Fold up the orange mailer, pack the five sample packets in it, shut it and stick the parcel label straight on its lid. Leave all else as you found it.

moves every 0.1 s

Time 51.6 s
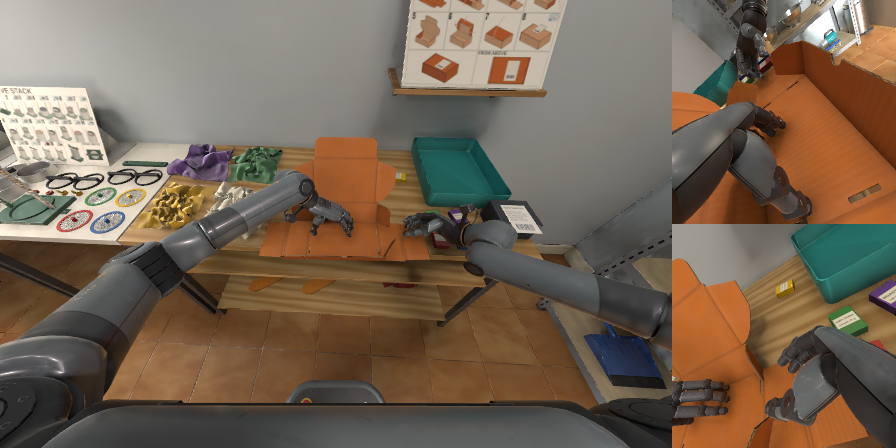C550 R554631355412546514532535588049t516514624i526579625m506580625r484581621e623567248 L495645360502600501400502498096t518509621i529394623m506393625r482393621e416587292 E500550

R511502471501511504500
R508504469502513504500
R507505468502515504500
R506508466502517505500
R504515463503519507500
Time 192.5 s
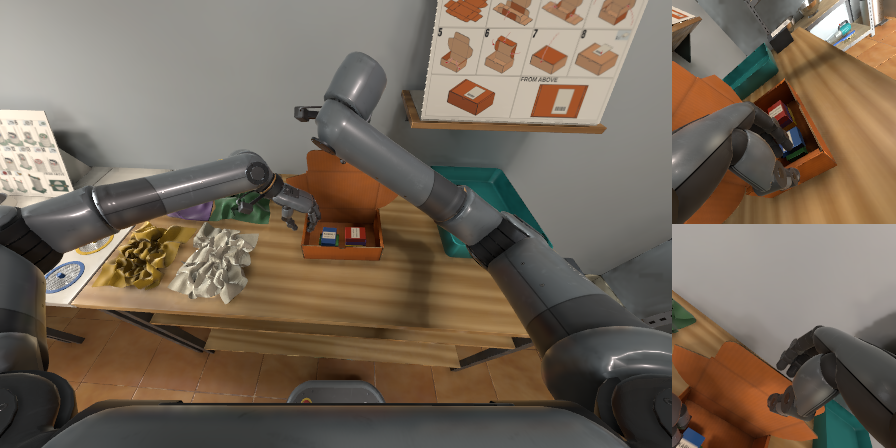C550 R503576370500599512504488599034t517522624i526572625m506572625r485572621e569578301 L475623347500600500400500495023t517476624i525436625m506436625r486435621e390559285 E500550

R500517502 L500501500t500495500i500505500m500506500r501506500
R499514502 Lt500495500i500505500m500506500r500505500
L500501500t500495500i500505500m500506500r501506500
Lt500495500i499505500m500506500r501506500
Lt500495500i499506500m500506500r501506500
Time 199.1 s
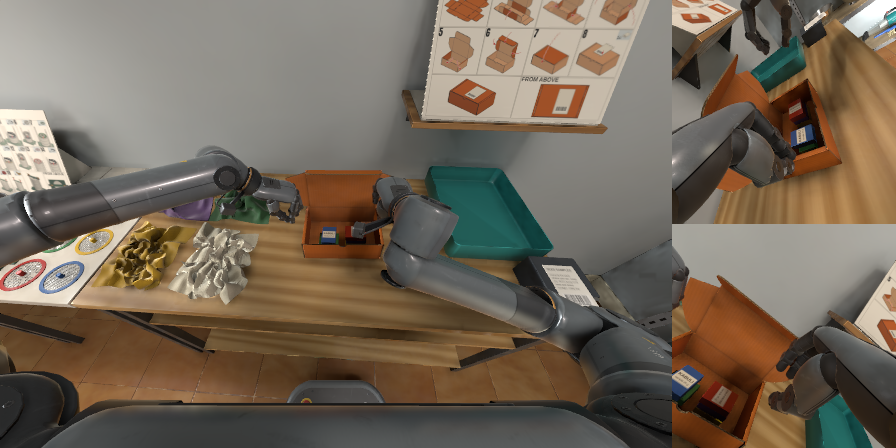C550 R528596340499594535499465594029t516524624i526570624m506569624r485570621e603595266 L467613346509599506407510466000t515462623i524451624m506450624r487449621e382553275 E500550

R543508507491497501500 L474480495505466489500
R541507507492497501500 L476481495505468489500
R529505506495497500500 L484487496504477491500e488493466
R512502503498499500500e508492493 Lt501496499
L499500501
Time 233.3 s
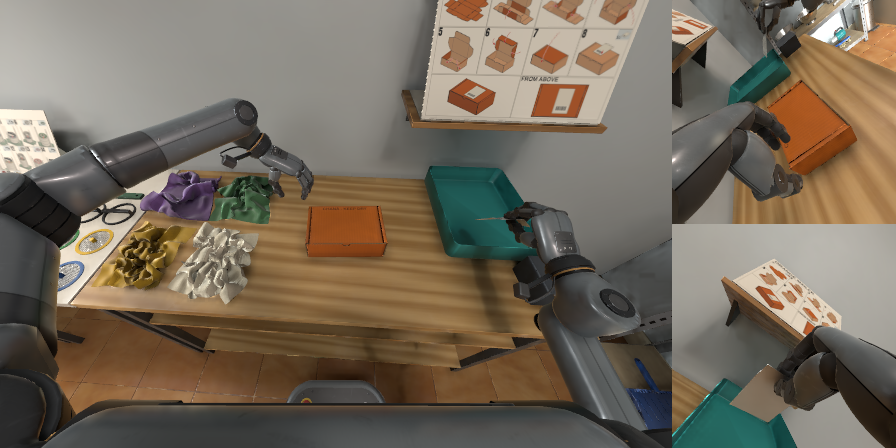C550 R600598334504557582503418557000t517540622i524551624m506553624r487547619e589604195 L468607364500600500400500501046t517485623i526422625m506422625r485421621e397552292 E500550

R460499525
R460499525e520499525
R460500525e522498529
R461500525e519500533
R461499525499499500500e513503537
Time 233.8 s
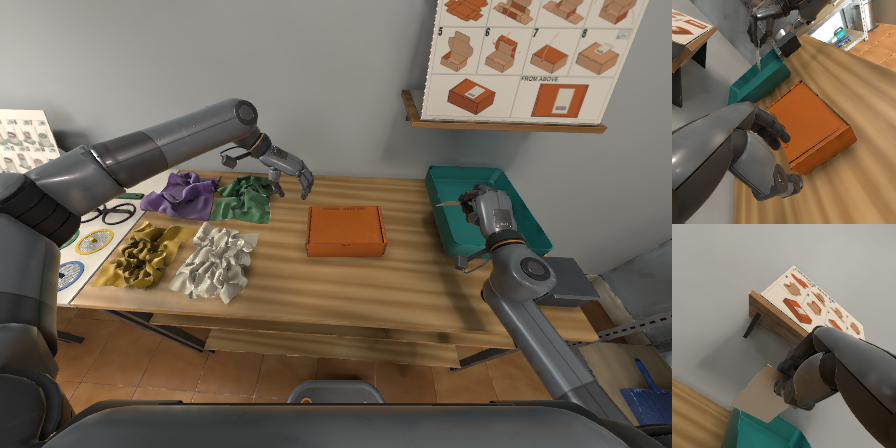C550 R578597349504557582503418557000t517540622i524551624m506553624r487547619e599604210 L468607364500600500400500501046t517485623i526422625m506422625r485421621e397552292 E500550

R459499522e506506536
R456500516e499508532
R454500509e493511527
R453500505e488513524
R453501503e484514523
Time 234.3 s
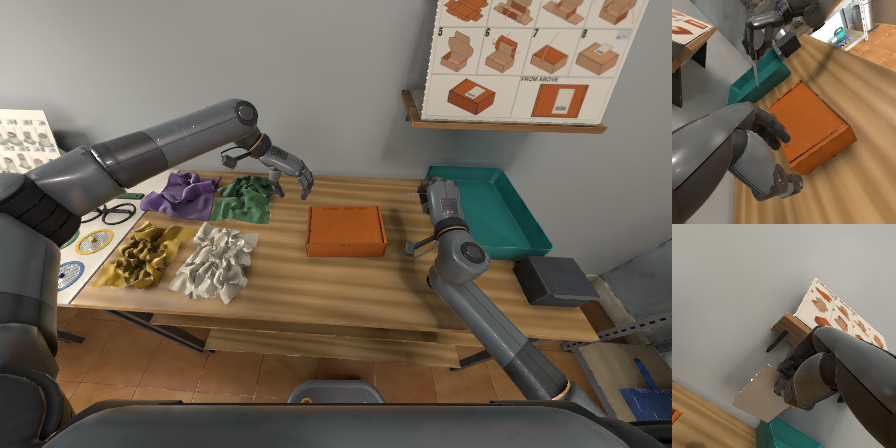C550 R553598356503557582503418557000t517540622i524551624m506553624r487547619e597610227 L468608364500600500400500501046t517485623i526422625m506422625r485421621e397552293 E500550

R453501503500499500500
R452501503
R452501503
R453501501e475511521
R453502498500499500500t504517493i499485493m500493497
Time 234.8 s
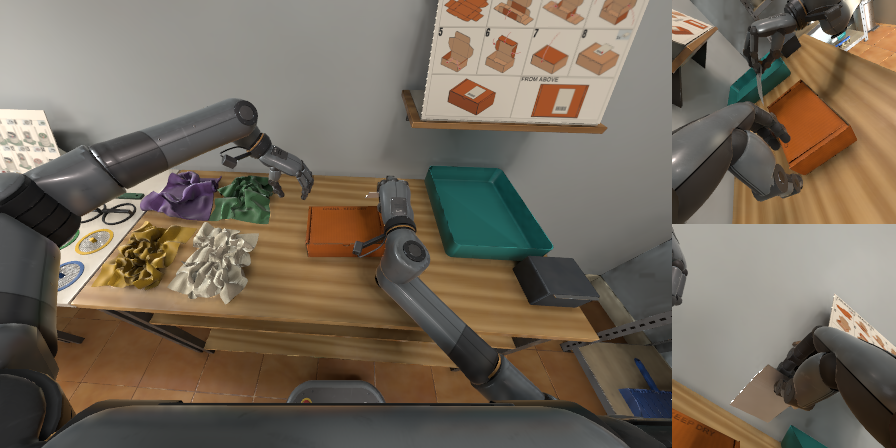C550 R530598357503557582503418557000t517540622i524551624m506553624r487547619e583618239 L468608364500600500400500501046t517485623i526422625m506422625r485421621e397552292 E500550

R453504496
R453505496500499500500
R464503497
R483501498
hold
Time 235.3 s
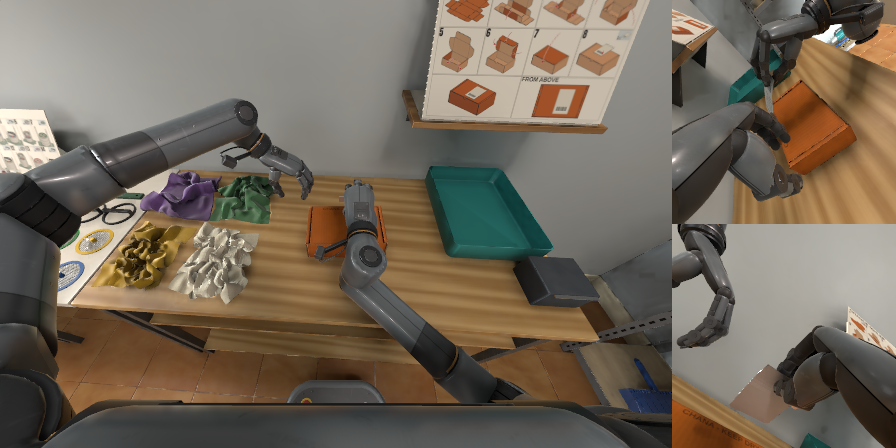C550 R509600355502557582502418557000t517540622i524551624m506553624r487547619e571621244 L468608364500600500400500501046t517485623i526422625m506422625r485421621e397552292 E500550

hold
hold
hold
R500508502500500501500e503499501
R500515504500501502500e503499501
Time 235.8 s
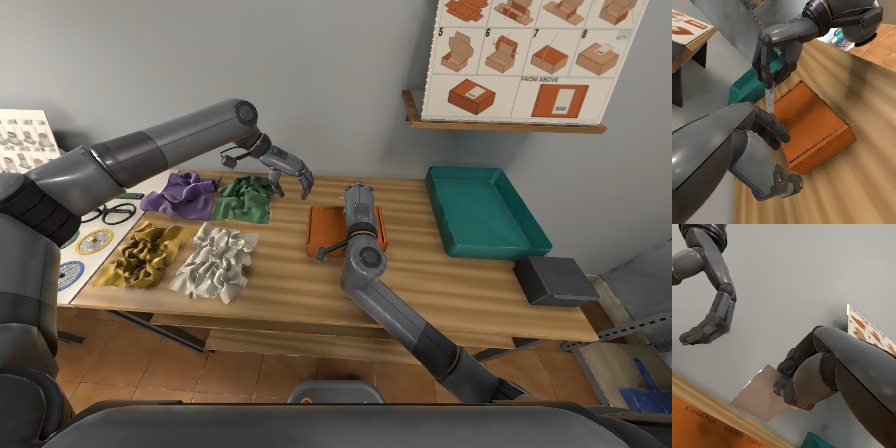C550 R510603356502557582503418557000t517540622i524551624m506553624r487547619e571621244 L468608364500600500400500501046t517485623i526422625m506422625r485421621e397552293 E500550

R500517504500501502500
R500517503500501502500
R500516501500501502500
R500515497501501501500
R500514492
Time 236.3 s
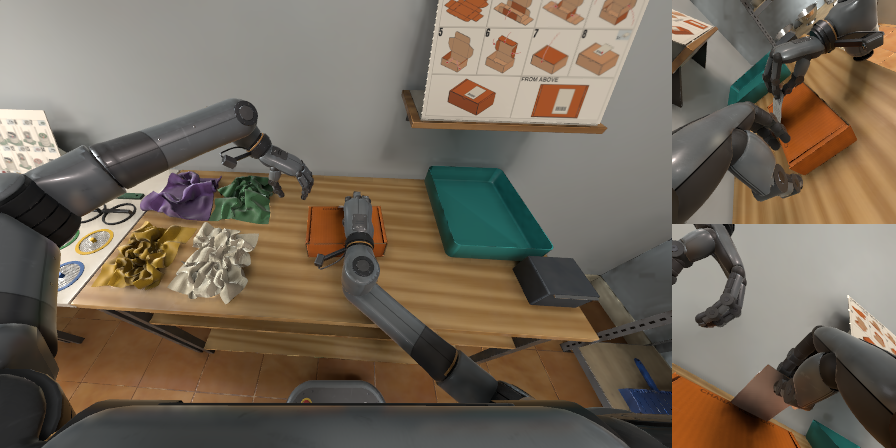C550 R509612356502557582506418556000t517540622i524551624m506553624r487547619e571621243 L468608364500600500400500501046t517485623i526422625m506422625r485421621e397552292 E500550

R500513489501500500500
R500513488501500500500
R500514489502500500500 L504501499
R501515491 L517505498
R501514493501500500500 L532509498500499500500
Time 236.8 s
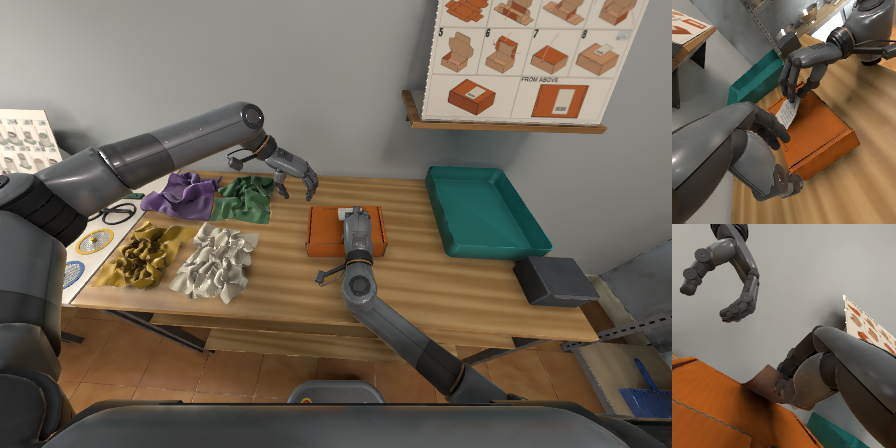C550 R509618351502555584506416554000t517540622i524551624m506553624r487547619e575621239 L471609364500600500400500501046t517485623i526422625m506422625r485421621e398553294 E500550

R501514494 L539511498e516502512
R501513495501500500500e504499499 L537510497500499500500e516502511
R500508496 L522506498
hold
L499500499
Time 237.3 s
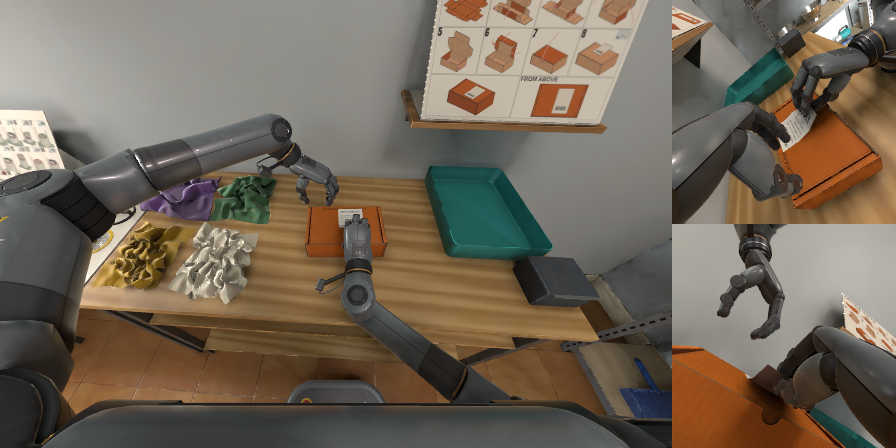C550 R509623348502553585506416553000t517540622i524551624m506553624r487547620e576621238 L485613363500600500400500499046t517485623i526422625m506422625r485421621e404554298 E500550

hold
R500500500
hold
L509503500
R500501500 L524509499
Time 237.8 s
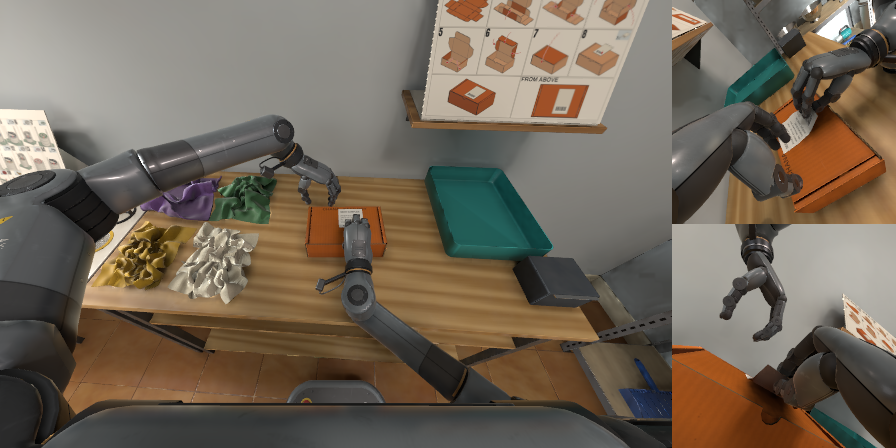C550 R510623349502553584506416553000t517540622i524551624m506553624r487547620e576621238 L488613363500600500400500499046t517485623i526422625m506422625r485421621e405555298 E500550

L535513499
R501502500 L539513499
R500502500m500493496r500498499 L538513498
R500503500 L537514498e525503510
L528513499e520503507
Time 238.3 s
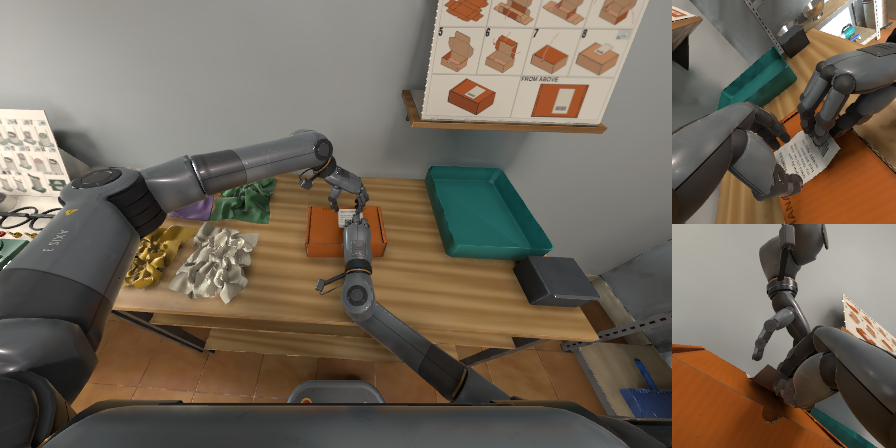C550 R509624348502553585506416553000t517540622i524551624m506553624r487547620e576620238 L509621362500600500400500500046t517485623i526422625m506422625r485421621e419558304 E500550

L513512500
L502513500
R500501500 L498512500
L499512500
L500513500
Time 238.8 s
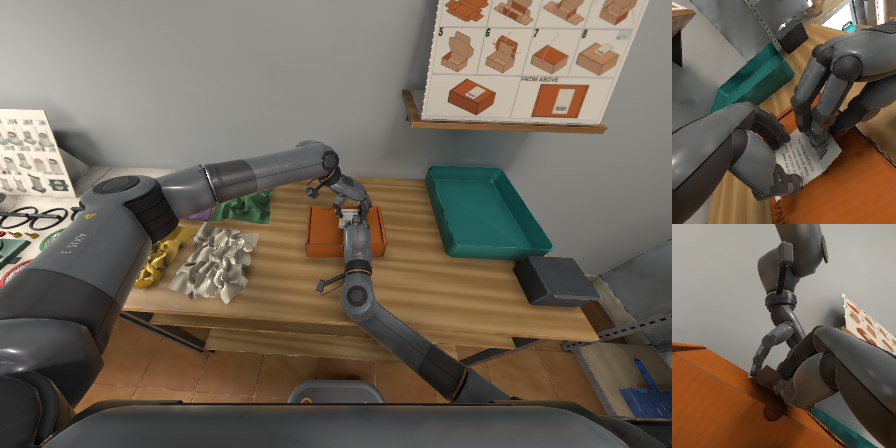C550 R509624348502554584506416553000t517540622i524551624m506553623r487547620e576621238 L510627362500600500400500500046t517485623i526422624m506422625r485421621e422562305 E500550

L501510500
hold
L499509500
Rt504516494m500494497r500497498 Li500498501
hold
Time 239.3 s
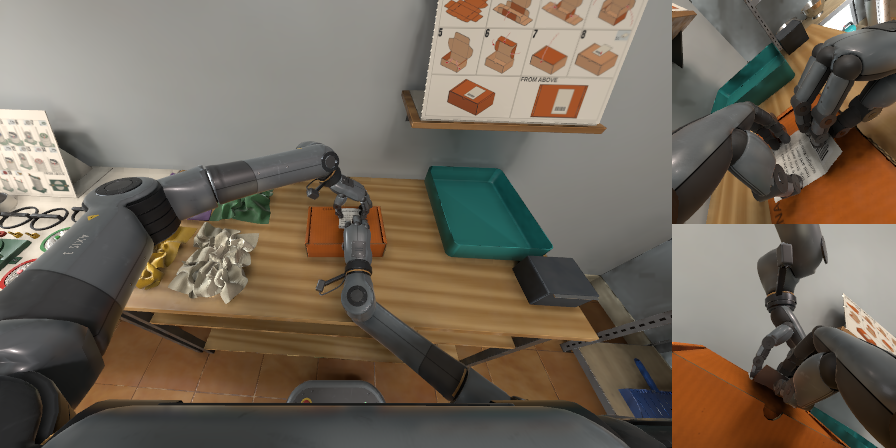C550 R509624349502553585506416553000t517540622i524550624m506552623r487548619e576621238 L511627362501600501400501500046t517485623i526423624m506422624r485421621e422562305 E500550

Rt502509497i499492497m500497499r500498499 Lt499500501i500497501
Rt500501500i500501500m500501500r500500501
Rt500499500r500501500 Li500496501
Ri500502500m500502500r500502500
Rt500499499i500502500m500502500r500503500
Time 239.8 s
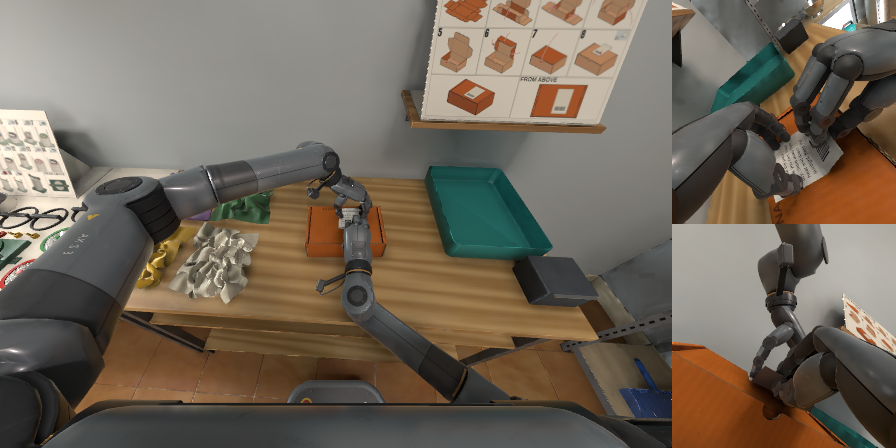C550 R509624349502553585506416553000t518537623i524552624m506554624r487550620e576621238 L511627362500600501400500499048t517485624i527420626m506422624r485421621e422562305 E500550

Rt500498499i500503500m500503500r500503500 Lm500499501
Rt500491499i501512500m500510500r499511500 Lt499500500i500501499
Rt500488500i501513500m500511501r499515501 L498509500499500500500i500502499
Rt500488500
Rt500491501m500504501r499507501
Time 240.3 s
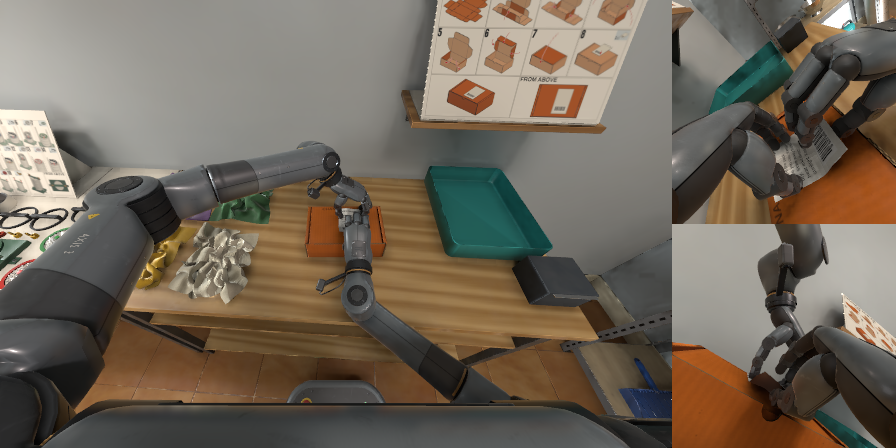C550 R509624349502553585506415553022t517527622i525566624m506565624r486565621e576621238 L511627362499600500400499499047t517485624i526421625m506422624r485421621e422562306 E500550

R500501500500500500500r500503500 Lm500498501
Rt499492501m500501500
hold
Rt499493501 L499508501t500500499
hold
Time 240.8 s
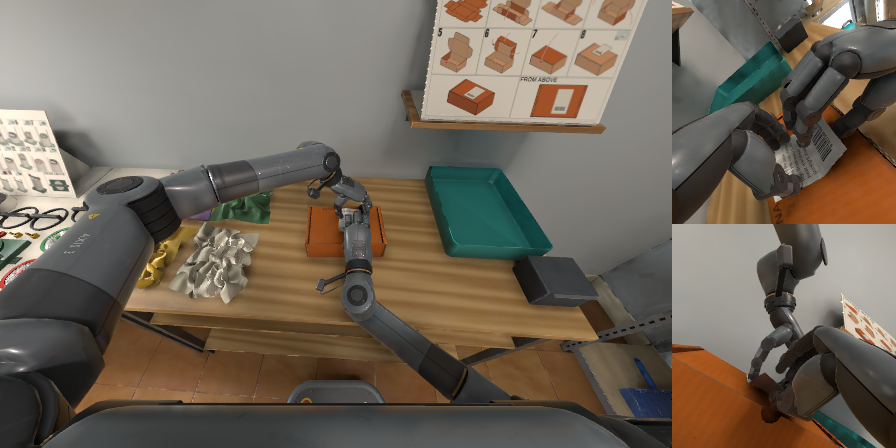C550 R510624349502553585506415552025t517525623i525566624m506567624r486567621e576621238 L511628362499600500400499500047t517485623i526422625m506422624r485421621e423562306 E500550

hold
Rt499493501
R499502499 Lm500497501
R500499497t499493502 Lt500499501
R500498494
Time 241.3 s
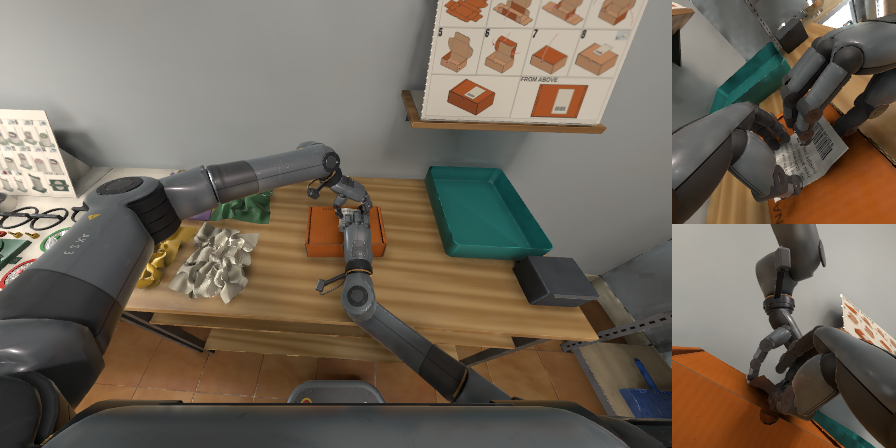C550 R510623348502553585506415553027t517523624i525566624m506567624r486567621e576621238 L511627362500600500400500500047t517485623i526422625m506422624r485421621e422562305 E500550

R500499490 Lt499499501
R500499485
R500498483t499496500
R501497483t500501499
R501496480t500503499 Lt499498500
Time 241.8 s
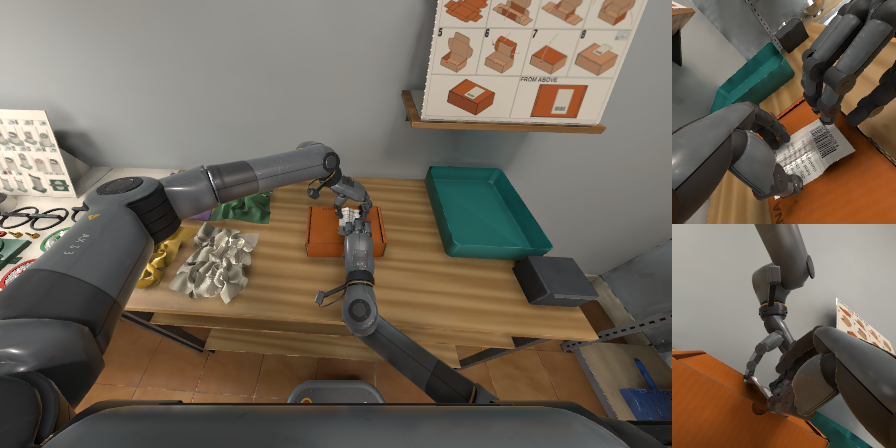C550 R510621339502553585506415553030t516520624i525566624m506567624r486567621e578620232 L511628362500600501400500499048t517485624i526422625m506421624r485421621e422562305 E500550

R505492482t500505499
R514486490t500506499
R525483500 L499508500
R534483507500498500500
R542485512500496501500 L499506500
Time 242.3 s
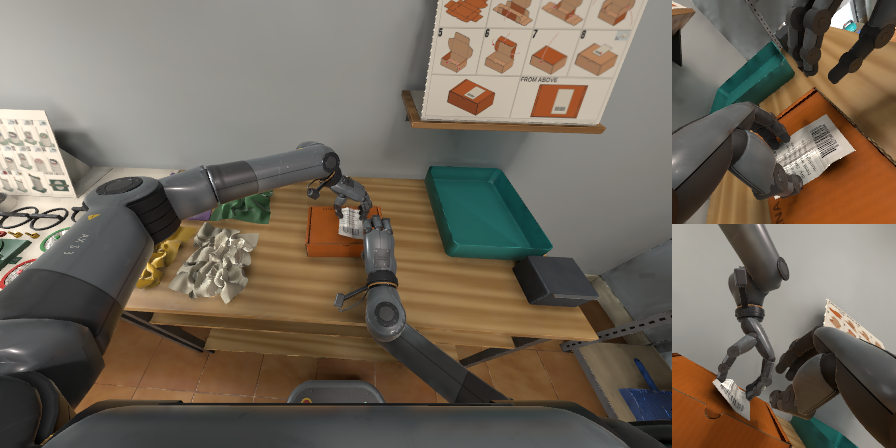C550 R522613337500553585505415553023t516526623i525566624m506567624r486567621e587616226 L511628362500600501400500499047t517485624i526422625m506421624r485421621e422562305 E500550

R548486515500495501500 L499501500
R552486517500494500500e544468498 L499497500
R552486517500494500500e543463499 L500493500m500500501
R551485516500494500500e537461498 L500490500t500501500m500501500
R551485516501494500500e532460496 L500489499t501501500m500502499
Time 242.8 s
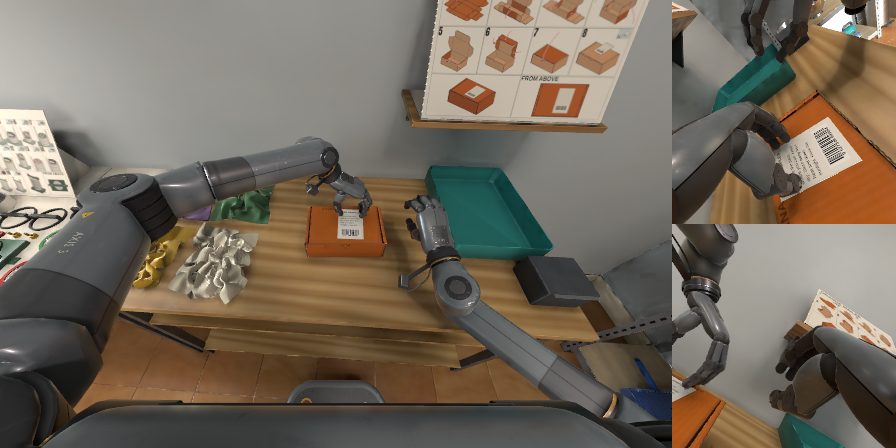C550 R549604345489553584499416554023t516527623i525566624m506567624r486567621e609598223 L510624362500600500400500499047t516484624i526422625m506420625r485421621e421561305 E500550

R539489512501496500500 L500492499
R519496506
hold
R499500500
R499500500500500500500
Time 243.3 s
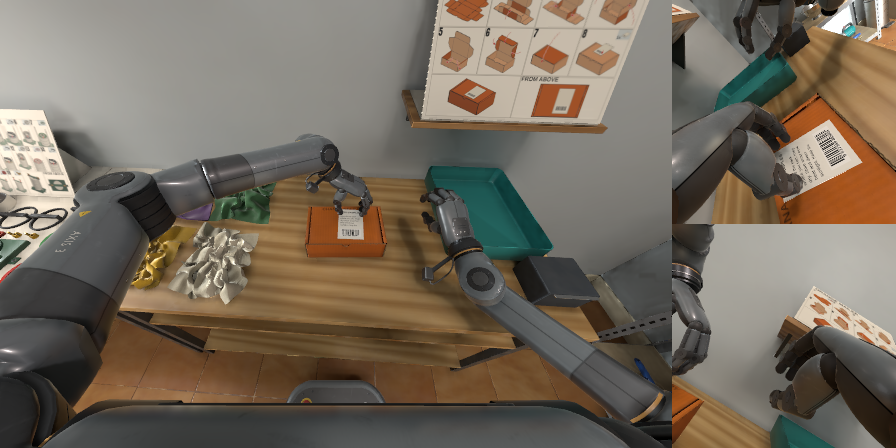C550 R557603347487553584498415553023t516527623i525566624m506567624r486567621e615590223 L510623361500600500400500499046t517485624i526422625m506422624r485421621e421560305 E500550

hold
hold
L500505511
L500510519
R500500500 L501511514
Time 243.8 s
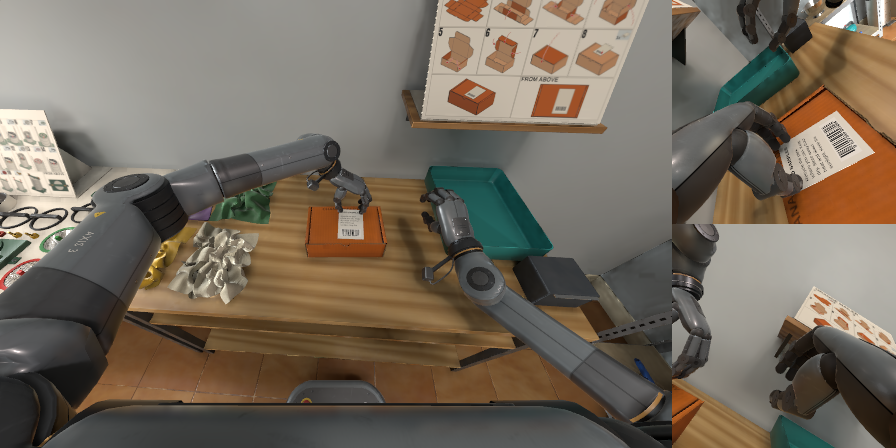C550 R557603348487553584497415553023t516527623i525566624m506567624r486567621e615590223 L510626366500600500400500500046t517485624i526422625m506422624r485421621e425562306 E500550

L501508504
L500506500
L499504499
L499499499
L499495498
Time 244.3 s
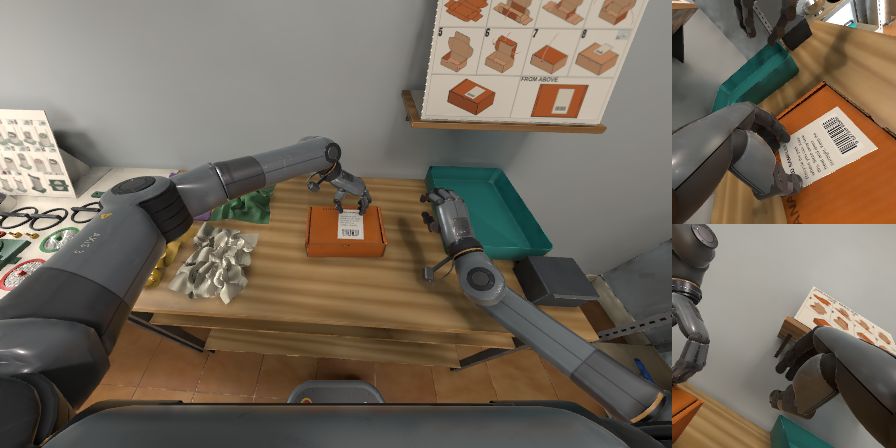C550 R557603348487553584498415553023t516527623i525566624m506567624r486567621e615590223 L510627367499600500400499499046t517484624i526422625m506422624r485421621e426563306 E500550

L499494488e487493498
L499497476e479492495
L498499470
L498500471
L499503483
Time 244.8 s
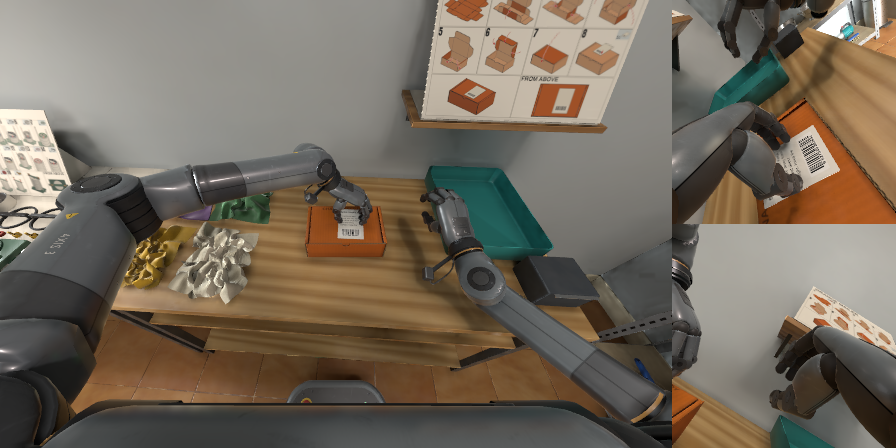C550 R557602348487553584497415553023t516527623i525566624m506567624r486567621e615590223 L510626354500600500400500500046t517484624i526422625m506422624r485421621e417560304 E500550

L500506495
L501507500
L501505500
L500498500
L499493497
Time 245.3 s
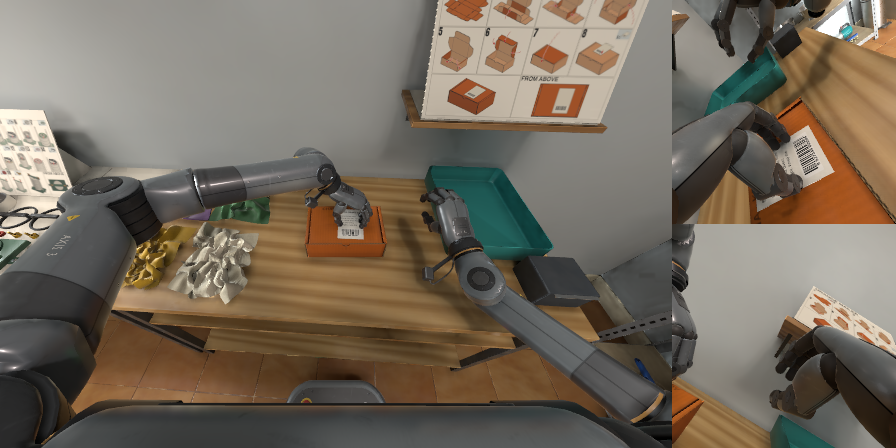C550 R557602348487553584497415553023t516527623i525566624m506567624r486567621e615590223 L510627353500600500400500500047t517485624i526422625m506422624r485421621e416561303 E500550

L499493486
L499498475
L499502480
L499504493500500500500
L499507500
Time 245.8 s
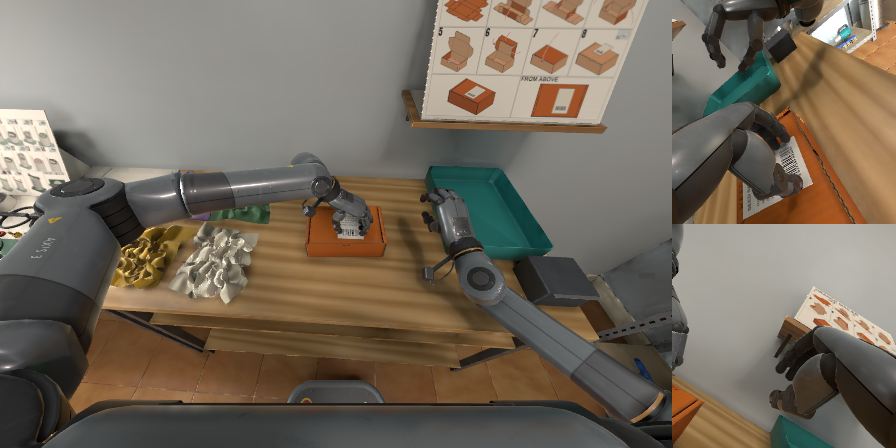C550 R557602348487553584497415553023t516527623i525566624m506567624r486567621e615590223 L509627346500600500400500499047t517485624i526422625m506422624r485421621e412560301 E500550

L500506500
L500499500
L498492500
L486493504e492493497
L475498507e487494494
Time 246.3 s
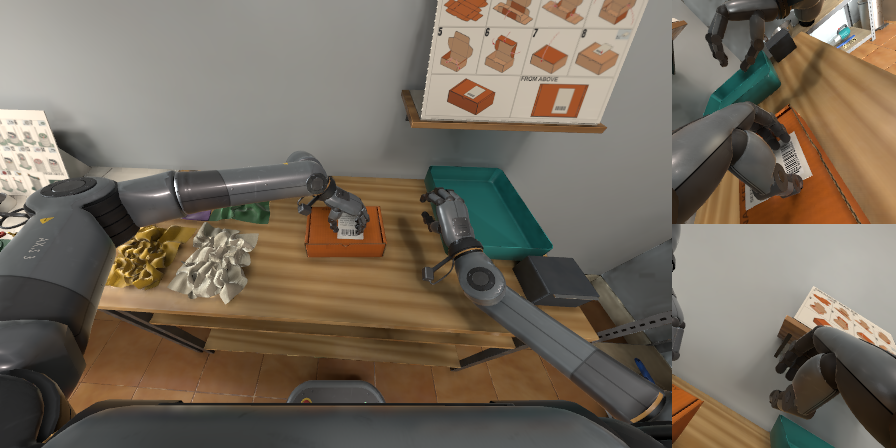C550 R557603348487553584498415553023t516527623i525566624m506567624r486567621e615590223 L505626347500600500400500499047t517485624i526422625m506422624r485421621e410559300 E500550

L481502506
L493505502
L500506500
L501505500
L500498500
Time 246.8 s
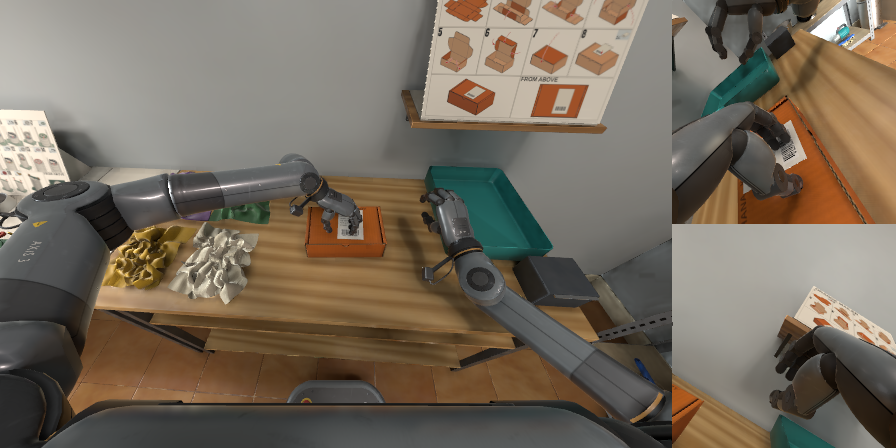C550 R557603348487553584498415553023t516527623i525566624m506567624r486567621e615590223 L502628348500600500400500500047t517485624i526422625m506422624r485421621e408560299 E500550

L499492502
L500493511
L502497522
L502500526
L502500525
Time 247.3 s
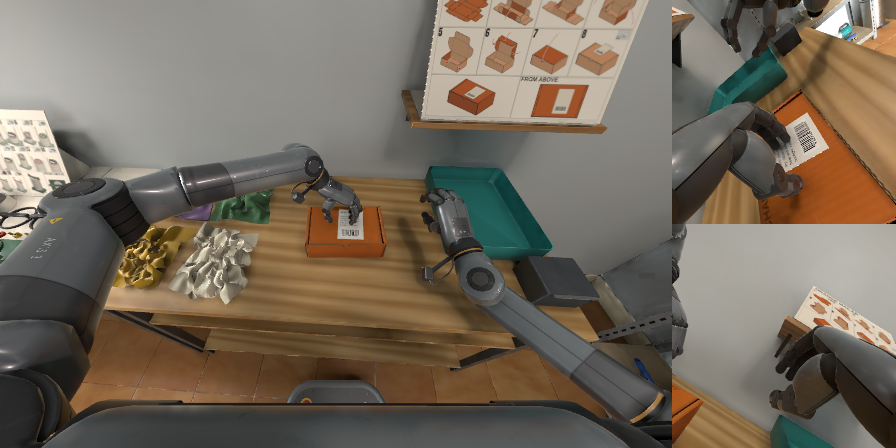C550 R557603347487553584498415553023t516527623i525566624m506567624r486567621e615590222 L502626357500600500400500499047t517485624i526422625m506422624r485421621e412560301 E500550

L501502515
L500505505
L499506500
L500505500
L500498500
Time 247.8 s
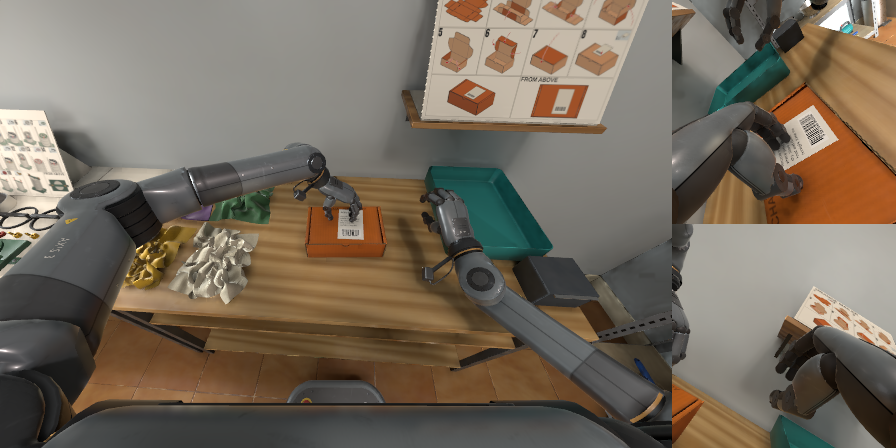C550 R557603348487553584497415553023t516527623i525566624m506567624r486567621e615590223 L503628360500600500400500500047t517485624i526422625m506422624r485421621e416562303 E500550

L499493500
hold
L500497499
hold
hold
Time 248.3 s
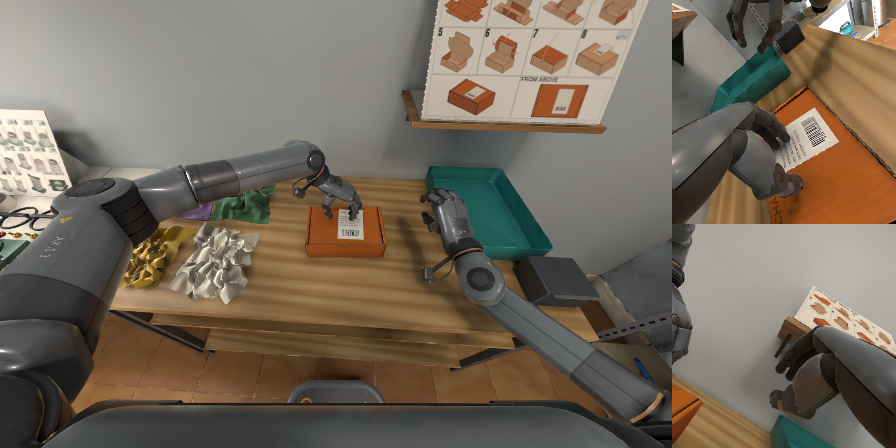C550 R557603348487553584498415553023t516527623i525566624m506567624r486567621e615590223 L503626360500600500400500499047t517485624i526422625m506422624r485421621e415561302 E500550

Rt500496500i500504500m500504500r500504500 L490484499500498499500t500503500i500497500m500497500r500497500e487487496
Rt500491500i501510500m500510500r499510500 L478470496501495499500t500509500i501492500m500491500r499492500e473479490
Rt500486500i501515500m500514500r499512500 L465472492501489499500t500514500i501487500m500486500r499487500
Rt501483500i502517500m500517500r499513501 L456481488500484498500t500513500i501488500m500488500r499488500
Rt500482500i502517500m500517500r499516500 L452486486500482498500
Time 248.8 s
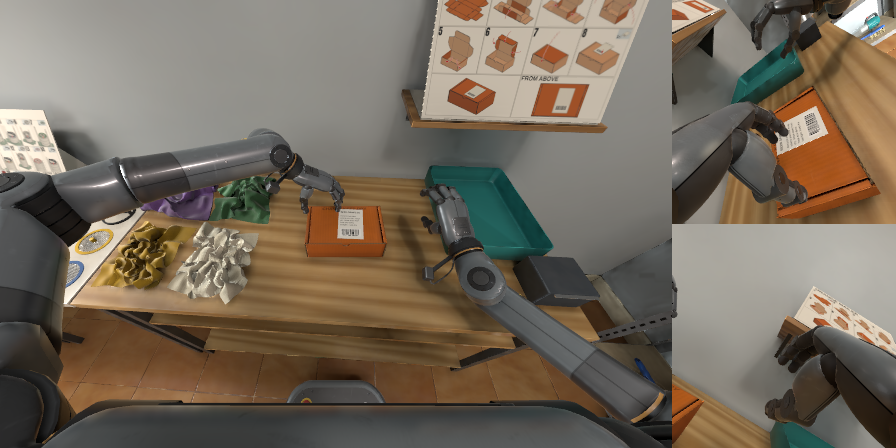C550 R557602348487553584497415553057t517510623i527584624m506584625r484582622e615590223 L486614356502600501402503480074t517499624i528408625m506408624r483408621e399553294 E500550

Rt500486500i501513500m500513500r499515500 L453487486500481498500m500497500
L454488487500481497500
L454488487501482497500e468479457
L453487486501482498500
L456488487500483498500
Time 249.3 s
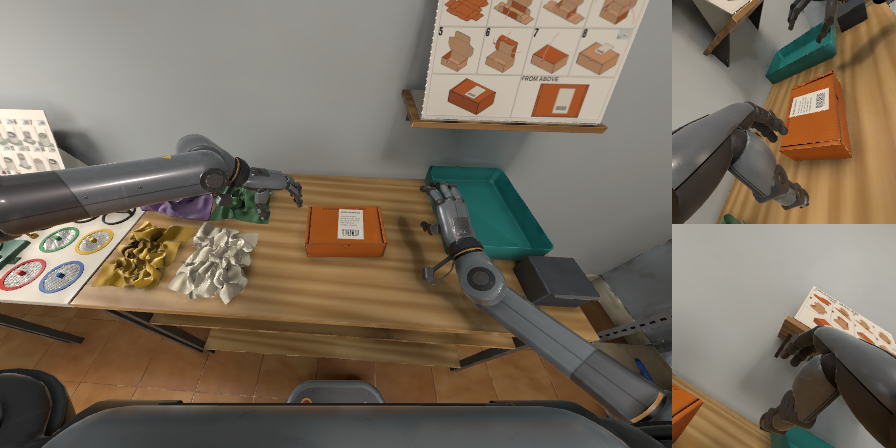C550 R557602348487553584497415553078t516499623i528594624m506594625r483594621e615590223 L460607349507600505416508447078t517501624i528407625m506406624r483406621e380542271 E500550

L474493492500490499500
L492498498
hold
hold
hold
